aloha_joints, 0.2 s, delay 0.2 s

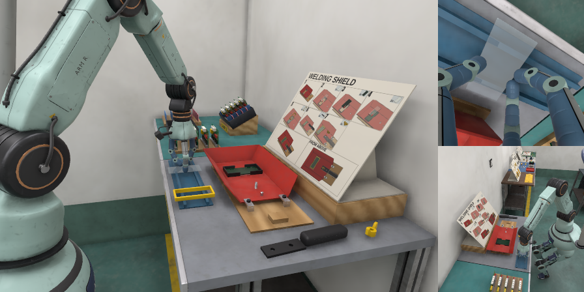R joints -32 21 107 -9 43 -36, 376 248 29, 0 -1 -100, 27 96 -1, 28, tips 0 -43 148, 9 8 147, -9 8 148. Torso joints 180. Base. Camera 29 -589 390, 48 82 -32, 87 -50 1
[-0.566, 0.369, 1.871, -0.156, 0.751, -0.623, 0.20, 0.000, -0.043, 0.148, 0.009, 0.008, 0.147, -0.009, 0.008, 0.148, 0.180, 0.000, 0.000, 0.000]

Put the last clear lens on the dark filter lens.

[-0.564, 0.357, 1.873, -0.148, 0.757, -0.631, 0.10, 0.000, -0.032, 0.146, 0.008, 0.004, 0.146, -0.009, 0.005, 0.147, 0.180, 0.000, 0.000, 0.000]
